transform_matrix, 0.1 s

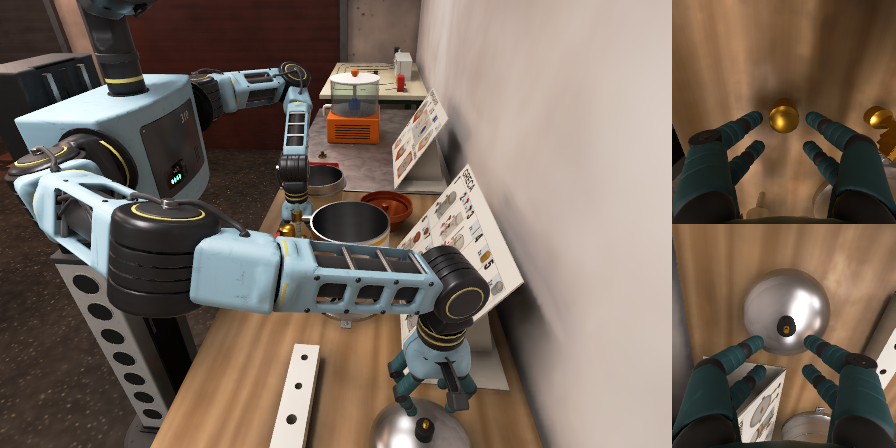R 589 -315 121, 1 0 -100, -99 -16 -1, 41, tips 19 -29 131, 19 28 131, -19 29 131, -19 -29 131. L 304 177 33, 0 0 -100, 100 0 0, 44, tips 19 30 131, 19 -30 131, -19 -30 131, -19 30 131. Base. Camera 492 -646 634, -9 83 -55, 100 10 -2
right matrix: 0.164 -0.986 0.008 0.589 -0.986 -0.164 0.000 -0.315 0.001 -0.008 -1.000 0.121; gripper: 0.041; thumb: 0.019 -0.029 0.131; index: 0.019 0.028 0.131; middle: -0.019 0.029 0.131; ring: -0.019 -0.029 0.131
left matrix: 0.003 1.000 -0.002 0.304 1.000 -0.003 0.002 0.177 0.002 -0.002 -1.000 0.033; gripper: 0.044; thumb: 0.019 0.030 0.131; index: 0.019 -0.030 0.131; middle: -0.019 -0.030 0.131; ring: -0.019 0.030 0.131
base: 0.000 0.000 0.000

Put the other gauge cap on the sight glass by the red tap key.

right matrix: 0.164 -0.986 0.008 0.589 -0.986 -0.164 0.000 -0.315 0.001 -0.008 -1.000 0.120; index: 0.019 0.029 0.131
left matrix: 0.003 1.000 -0.001 0.304 1.000 -0.003 0.002 0.177 0.002 -0.001 -1.000 0.033; gripper: 0.039; thumb: 0.019 0.024 0.131; index: 0.019 -0.024 0.131; middle: -0.019 -0.024 0.131; ring: -0.019 0.024 0.131
